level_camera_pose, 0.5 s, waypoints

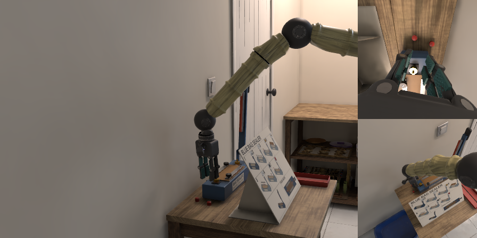R 106 575 1718, 6 100 6, -74 0 67, 35. Base. Camera 691, -1 19 98, 100 3 0
R526644680506600506426500567035 B500500500

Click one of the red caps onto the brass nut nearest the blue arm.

R524660669508599511421500562035
